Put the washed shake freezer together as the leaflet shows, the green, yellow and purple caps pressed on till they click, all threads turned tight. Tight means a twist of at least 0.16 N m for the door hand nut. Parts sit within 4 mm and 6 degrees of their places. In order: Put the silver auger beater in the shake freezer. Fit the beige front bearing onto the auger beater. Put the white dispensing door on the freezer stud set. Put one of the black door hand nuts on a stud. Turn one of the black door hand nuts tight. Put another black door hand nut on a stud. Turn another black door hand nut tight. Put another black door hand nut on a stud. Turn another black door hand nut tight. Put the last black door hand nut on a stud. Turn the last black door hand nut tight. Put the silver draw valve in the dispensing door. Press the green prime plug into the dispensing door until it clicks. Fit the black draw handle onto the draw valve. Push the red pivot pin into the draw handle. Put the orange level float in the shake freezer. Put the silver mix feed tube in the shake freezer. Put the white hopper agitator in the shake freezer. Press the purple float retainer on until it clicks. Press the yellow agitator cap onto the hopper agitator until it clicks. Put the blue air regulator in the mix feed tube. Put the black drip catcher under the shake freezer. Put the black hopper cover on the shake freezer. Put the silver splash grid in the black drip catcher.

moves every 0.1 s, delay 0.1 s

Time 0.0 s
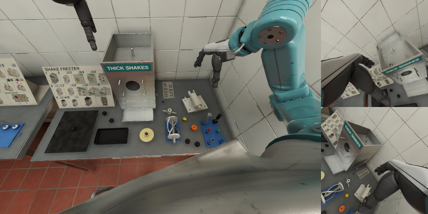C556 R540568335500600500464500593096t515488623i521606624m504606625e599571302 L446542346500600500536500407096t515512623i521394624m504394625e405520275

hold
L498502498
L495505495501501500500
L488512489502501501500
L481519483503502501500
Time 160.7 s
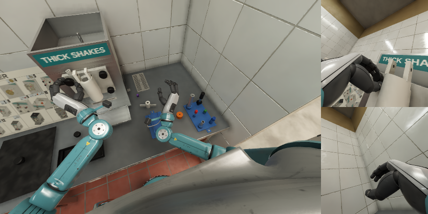C556 R503600349464500593572436527036t515522625i524572626m507572625e565607267 L412577330465500594577557529022t515473624i524435625m506437625e415601229

L501500500499500503500m499510495
L500500500494500516500i499513496
L500500500488500531500m500510496
L500500499486500538500t502478493i498513496m500511496
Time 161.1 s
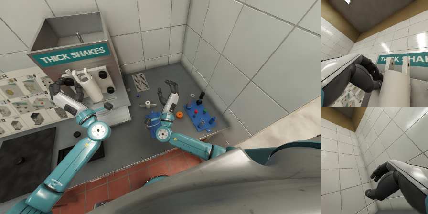C556 R503600349464500593572436527036t515522625i524572626m507572625e565607267 L412577330465500594561576523021t516473624i525435625m506437624e410599228

L500500500486500540500
L501499500485501540500t500474491i497515495m499511495e465480490
L502500500485501540500t498471489i498517494m499512494
L502500500485501540500t496470489i498518494
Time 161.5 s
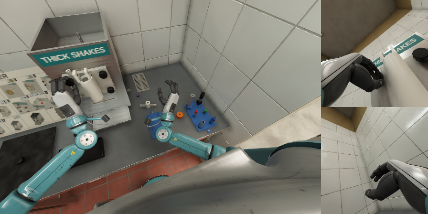C556 R503600349464500593572436527036t515522625i524572626m507572625e566607267 L412577330465500594508600503020t521472624i524435625m505439624e396591223

L502500500486500538500t494471489
L502500500491500524500m501511495
Lt490472489i497520493
L504501500499501502500
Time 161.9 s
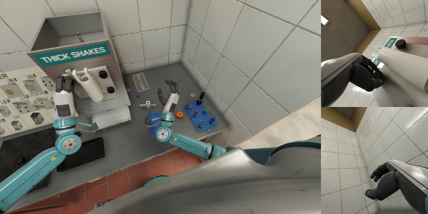C556 R503600349464500593572436527036t515522625i524572626m507572625e566607267 L412577330464500593473596490019t520471624i524433626m505441624e389585220

hold
Lt497479493i498516495m500506497
Lt498493498i499505499m500502499
Lt500501500i500499500m500499500
Lt500501500i500499500m500498500
Lt500502500i500498500m500498500
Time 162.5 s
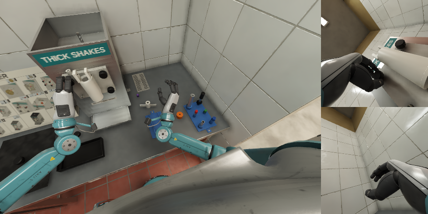C556 R503600349464500593572436527036t515522625i524572626m507572625e566607267 L412577330464500593473596490022t519473624i524432626m505441624e389585220

Lt500502500i500498500m500497500
Lt499505500i500495500m501491500
Lt498510500i500491499m501483500
Lt497513500i500488499m502477500
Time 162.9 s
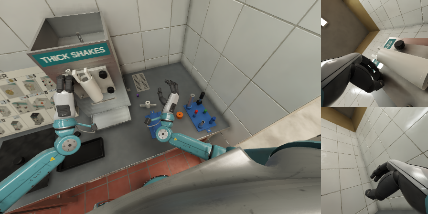C556 R503600349464500593572436527036t515522625i524572626m507572625e565607267 L412577330465500594472595489034t519478624i524426626m505431624e389585219

Lt497510500i500492499m501484500
Li500496500m501494501
Lm500501501
Lt499501500
Lm500502500
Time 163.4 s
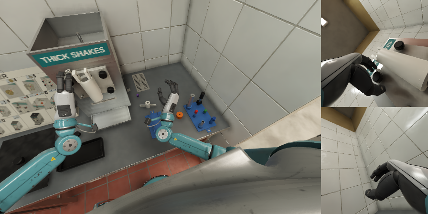C556 R503600349464500593572436527036t515522625i524572626m507572625e565607267 L412577330465500594473596489055t516488624i524418625m506418625e389585220

L500500499m500501500
L502500495
L504500488
L508501476499500499500
L510503468498499498500
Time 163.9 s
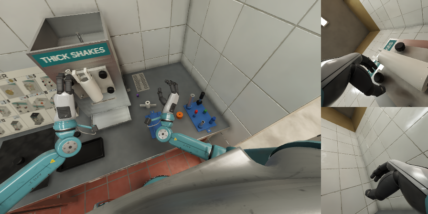C556 R503600349464500593572436527036t515522625i524572626m507572625e565607267 L414577325465501594473596489055t515488624i524418625m506419625e388585215

L505509471494497494500
L497515480490494490500e499499483
L492518489488493488500
L490519495487493488500
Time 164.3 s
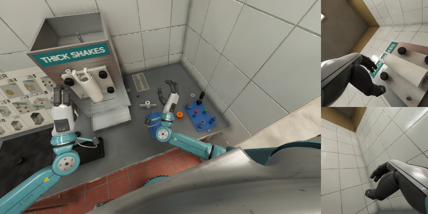C556 R503600349464500593572436527036t515522625i524572626m507572625e565607267 L415582316460515591484596478055t515488624i524418625m506419625e388585208

L488519498487492488500
L488519498486492487500
L489518498486493487500
L488519498487493487500
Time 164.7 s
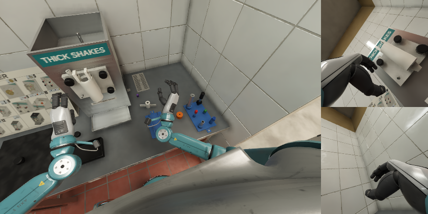C556 R503600349464500593572436527036t515522625i524572626m507572625e565607267 L409592314456540581506591458055t515488624i524418625m506419625e389586206

L488519498487492488500
L488519499487492488500e499499504
L487519499487493487500e497498506
L486519498487493487500e498498505
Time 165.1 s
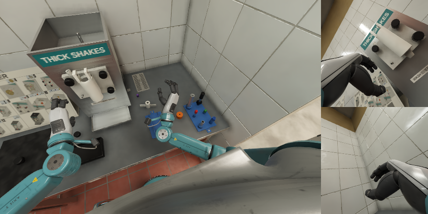C556 R503600349464500593572436527036t515522625i524572626m507572625e565607267 L404601313458562566527578444055t515488624i524418625m506419625e388586207

L487519498486493488500e499499506
L488519499486492488500e499499508
L487519499487492487500
L487520499487493487500
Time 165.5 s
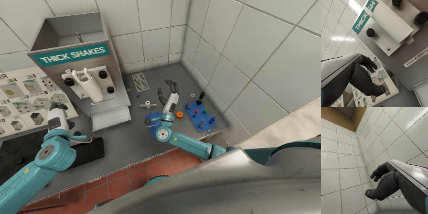C556 R503600349464500593572436527036t515522625i524572626m507572625e565607267 L399610312465581547547559434055t515488624i524418625m506419625e388585210

L487520499487493488500
L486520499486492488500
L486519499486493487500
L486520499487493487500
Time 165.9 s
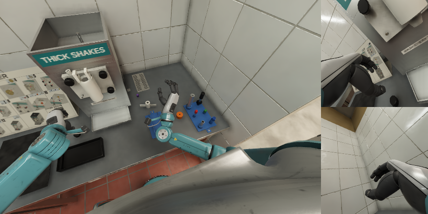C556 R503600349464500593572436527036t515522625i524572626m507572625e565607267 L393620310479595524565532431055t515488624i524418625m506419625e388585214

L486520499487493488500
L487521499487493488500
L488524499489493489500
L490528499491494491500
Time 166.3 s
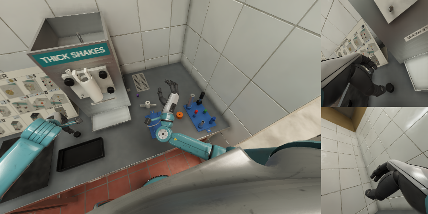C556 R503600349464500593572436527036t515522625i524572626m507572625e565607267 L388630309495600505575507434055t515488624i524418625m506419625e389585219

L494523499494497495500e502501506
L497516500498499498500
L499508500
hold
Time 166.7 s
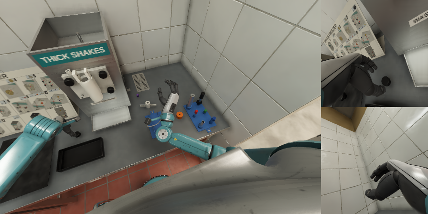C556 R503600349464500593572436527036t515522625i524572626m507572625e565607267 L386637308500600500577499436055t515488624i524418625m506419625e390585221

hold
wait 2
L500504500t500495500i500505500m500505500
L501508500
L501514500t500495500i500505500m500505500
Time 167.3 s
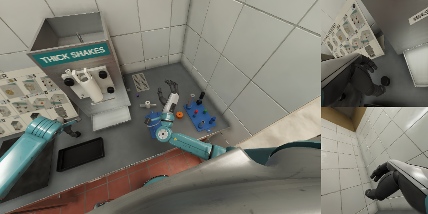C556 R503600349464500593572436527036t515522625i524572626m507572625e565607267 L387638309500600500577500436051t515486624i524420625m506421625e390586221

L500517500i500501500m500502500
L500518500t500490499i500505500m500505499
L501516500t499500500i500501500m500501500
L501513500t500494499i500505499m500504499
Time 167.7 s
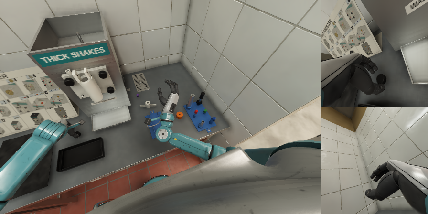C556 R503600349464500593572436527036t515522625i524572626m507572625e565607267 L387645309500600500577500436039t515479624i524425625m506426625e392588221

L500509500t500503500i500499500m500498500
L500505500
L500502500
hold
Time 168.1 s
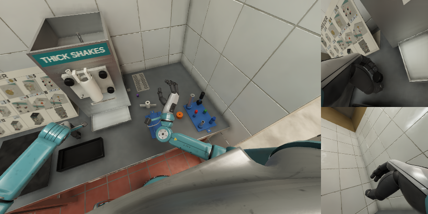C556 R503600349464500593572436527036t515522625i524572626m507572625e565607267 L387649309500600500577500436040t515480624i524425625m506425625e393589221

hold
Lt500498500i500503500m500502500
Lt500496500i500505500m500504500
Li500505500
Lt500496500i500505500m500504500
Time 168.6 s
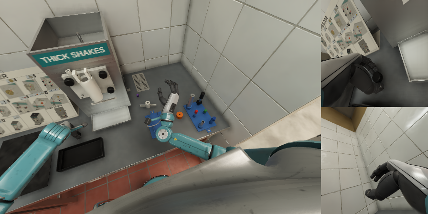C556 R503600349464500593572436527036t515522625i524572626m507572625e565607267 L387649309500600500577500436035t515478624i524429625m506428625e393589221

Li500505500m500504500
Lt500497500i500505500m500504500
Li500505500m500504500
Lt500497500i500505500m500504500
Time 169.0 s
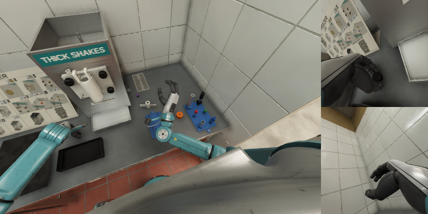C556 R503600349464500593572436527036t515522625i524572626m507572625e565607267 L387649309500600500577500436027t515476624i524434626m506432625e393589221

Lt500502501i500500499m500504501
Lt500502500m500504500
Li500499500m500505500
Lt500496499i500501500m500501499
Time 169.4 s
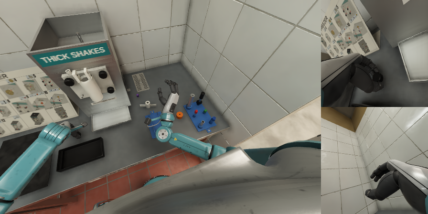C556 R503600349464500593572436527036t515522625i524572626m507572625e565607267 L387649309500600500577500436027t515478624i524434625m506437625e393589221

Lt500489498i499504499m500503498
Li499504499
L500499500t500490498i499504499m500504498
L500494500t501489498i500505499m500505498
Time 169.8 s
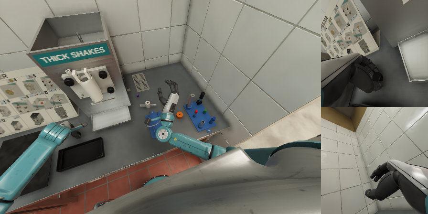C556 R503600349464500593572436527036t515522625i524572626m507572625e565607267 L387649309500600500577500436024t515475624i523435625m506436625e393589221

L500487500t501488498m500506498
L502476500503499500500t501488497
L504468500506498501500t501488497i499506498m499507498
L508469501511497501500t501487497e494496489
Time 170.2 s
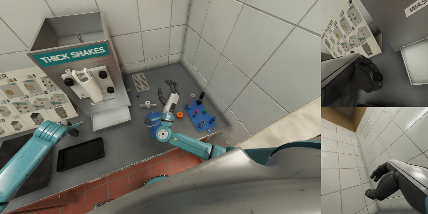C556 R503600349464500593572436527036t515522625i524572626m507572625e565607267 L388637309499600507578505438023t515474624i524436625m506437625e391587219

L511476501516496501500t501486496i498508498m499508497
L513481501518496502500t501484496m500508497
L513484501519495502500t501483496i499509498
L513485502519495502500
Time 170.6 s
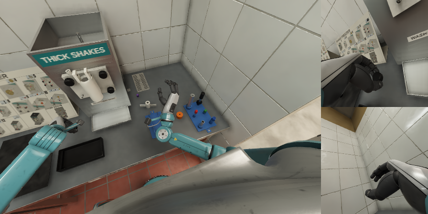C556 R503600349464500593572436527036t515522625i524572626m507572625e565607267 L393630310496596529581520446022t515474624i524436625m506437625e392589212

L514486502519495501500
L514486502519495501500t501483495
L513486502520495502500e514511489
L514486502520495502500e515511491
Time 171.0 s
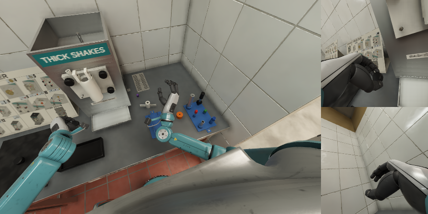C556 R503600349464500593572436527036t515522625i524572626m507572625e565607267 L398623312491583555584536460022t515474624i524436625m506437625e398594207

L514487502519495502500
L514487502519495502500
L513486502519495502500
L513486502519495502500
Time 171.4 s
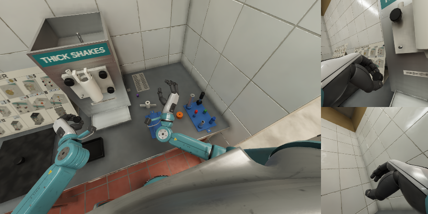C556 R503600349464500593572436527036t515522625i524572626m507572625e565607267 L404616314484564575585547478022t515474624i524436625m506437625e406599204

L513487503519495502500
L514487503520495502500e518509505
L514487503519495502500
L513487504519495502500
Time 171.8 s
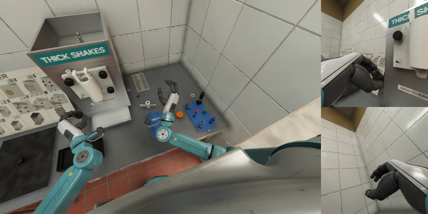C556 R503600349464500593572436527036t515522625i524572626m507572625e565607267 L409610315476541588585553499022t515474624i524436625m506437625e414603206

L513487504519495502500
L513487504519495502500
L513487505519495502500
L510489510517496501500
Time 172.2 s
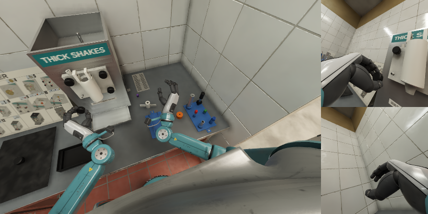C556 R503600349465500593572436527036t515522625i524572626m507572625e565607267 L415603318469514594583553520022t515474624i524436625m506437625e422606212

L506491514514497501500
L501494515509498501500
L498497513
L497499508
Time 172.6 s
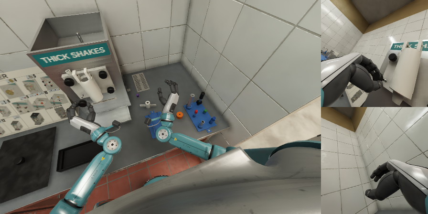C556 R503600349465500593572436527036t515522625i524572626m507572625e565607267 L415600323465500594581550530022t515474624i524436625m506437625e426606220

hold
hold
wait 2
L498500504
L496500507
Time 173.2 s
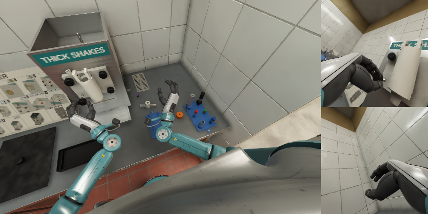C556 R503600349464500593572436527036t515522625i524572626m507572625e565607267 L415600325466500594581550530022t515474624i524436625m506437625e426606221

L496500508
L497500507
L497500507
L498500506
